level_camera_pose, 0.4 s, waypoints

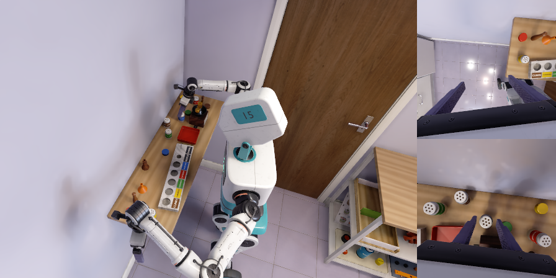R -66 1259 1298, -23 97 8, 32 0 95, 58. L -154 1100 395, 0 100 0, 7 0 100, 128. Base. Camera 1335, 7 76 65, 100 -9 0
R484815574477597508532500595058 L461775349500600500507500600128 B500500500

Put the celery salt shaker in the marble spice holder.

R484822574
